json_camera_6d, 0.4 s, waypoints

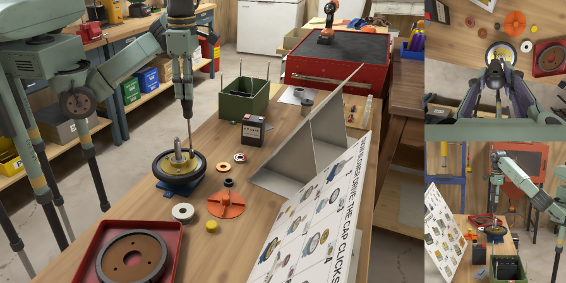R -64 -131 769, 2 86 52, -22 51 -83, 31. Base. Camera 570, -2 -85 -53
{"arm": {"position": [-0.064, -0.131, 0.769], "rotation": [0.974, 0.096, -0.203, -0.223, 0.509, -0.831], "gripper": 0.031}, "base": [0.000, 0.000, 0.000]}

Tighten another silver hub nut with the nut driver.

{"arm": {"position": [-0.063, -0.129, 0.773], "rotation": [0.381, 0.472, -0.795, -0.925, 0.208, -0.319], "gripper": 0.022}, "base": [0.000, 0.000, 0.000]}
